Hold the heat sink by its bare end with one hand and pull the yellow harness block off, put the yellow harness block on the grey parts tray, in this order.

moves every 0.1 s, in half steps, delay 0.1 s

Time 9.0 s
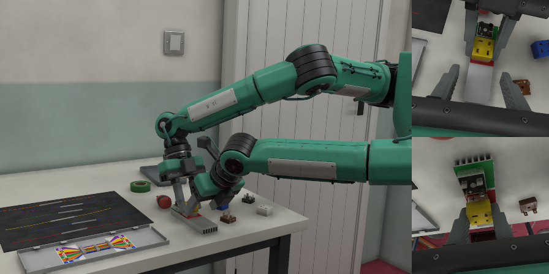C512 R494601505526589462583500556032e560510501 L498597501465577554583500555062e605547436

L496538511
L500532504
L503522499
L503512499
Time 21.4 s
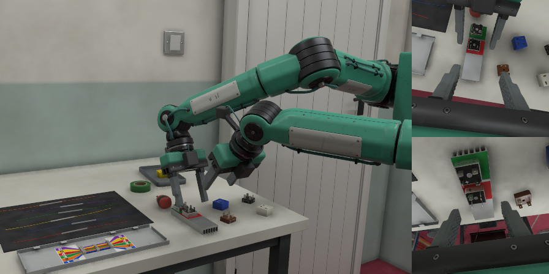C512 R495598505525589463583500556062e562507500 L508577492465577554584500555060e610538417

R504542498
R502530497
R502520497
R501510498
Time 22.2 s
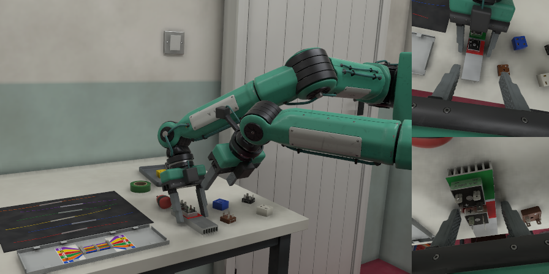C512 R495607504525589463583500556060e560513501 L508577492465577554584500555060e610538417

R503500499500500500460
R503498499500500500490
R503498499500500500490
R502492501500508500490
R502484501500516500500
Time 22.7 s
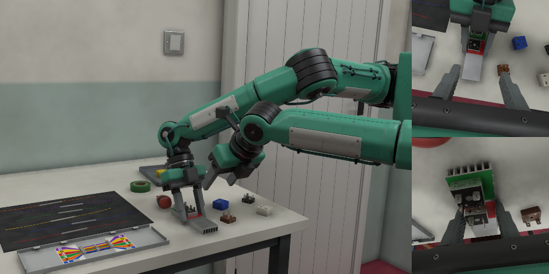C512 R495607504525589462584500554044e561512500 L508577492465577554584500555060e610538417

R501476503500526500500
R499472506500534500500
R498474512500538500500
R496478519499540502500
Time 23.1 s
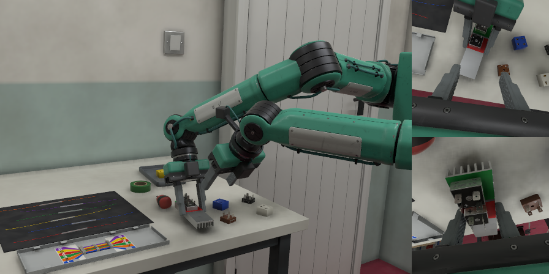C512 R495602506517589458593500537044e562509499 L508577492465577554584500555060e610538417

R497484526500538500500
R496488535500538500500
R497490545500538500500
R500492553500538500500
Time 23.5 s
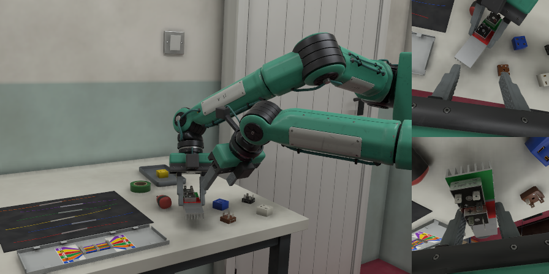C512 R494600512505589455600500510044e564504499 L508577492465577554584500555060e610538417

R505494560500538500500
R510496568500538500500
R517498574500538500500e487482518
R523500580502538501500e484486521
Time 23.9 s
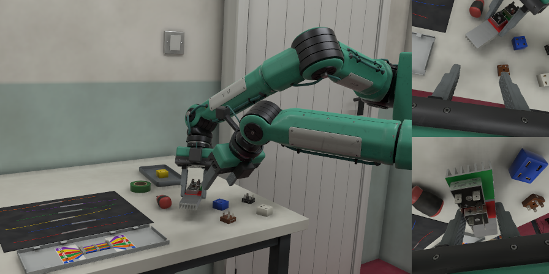C512 R495599525492589455598500482044e563501500 L508577492465577554584500555060e610538417

R531502582500538500500e485488519
R538504582500538500500e485490519
R547508582500540500500
R550510577500538500500
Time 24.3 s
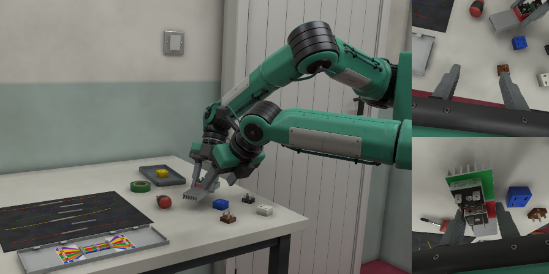C512 R501600543479589459589500455044e561498503 L508577492465577554584500555060e611537417

R552514571500538500500
R550516561501536498500
R540518543501532498500
R530518529502528501500
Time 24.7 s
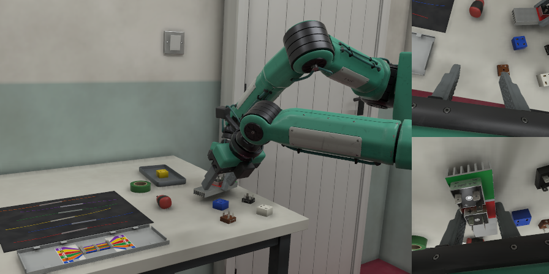C512 R512603557470589466574500433044e559498506 L508577492465577554584500555060e611537417

R521518516502518501500
R512514507500508500500
R505508503500504500500
hold
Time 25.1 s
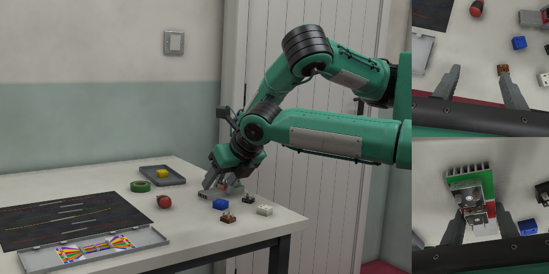C512 R515606560466589470566500424044e559500506 L508577492465577554584500555060e611537417

hold
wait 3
R499500497
hold
hold
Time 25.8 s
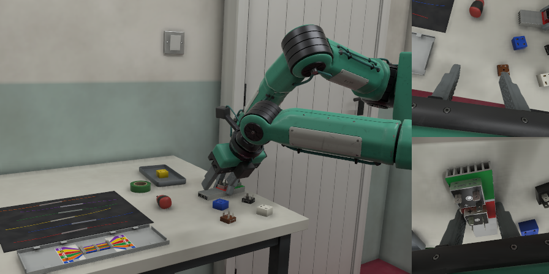C512 R515607560466589471565500424044e558500506 L508577492465577554584500555060e611537417

hold
R501500498499500502518
hold
R501500498
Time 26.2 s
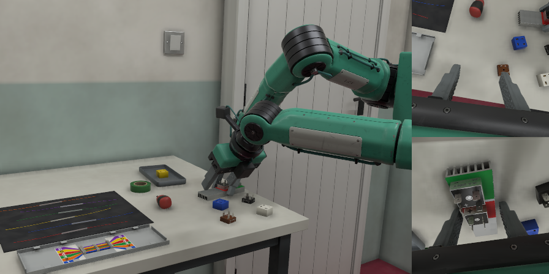C512 R515607560466589471565500424062e558500506 L508577492465577554584500555060e611537417

hold
R501492498
R501480498
R503458499
R503434502
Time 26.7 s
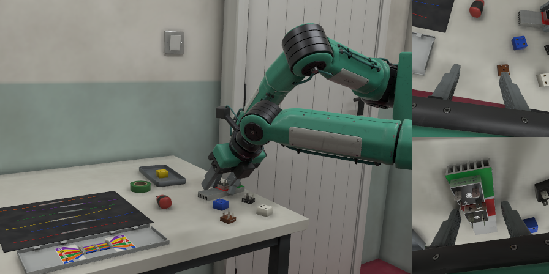C512 R515604560466589471565500424062e560497505 L508577492465577554584500555060e611537417

R506416506e517436510
R506408510
R508410514
R511416518
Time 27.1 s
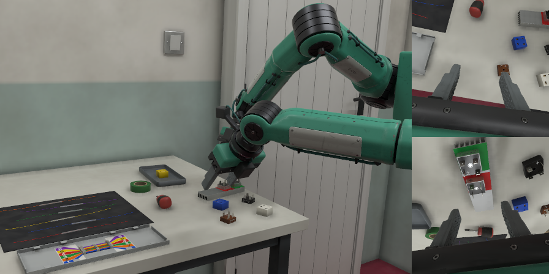C512 R515589562465589471565500424062e564487506 L509577492465577554584500555060e611537417

R510430519
R508452514
R505474507
hold
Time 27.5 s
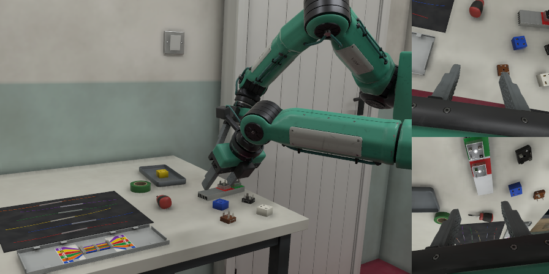C512 R517574566465589471565500424062e569477507 L509577492465577554584500555060e611537417

hold
hold
hold
hold
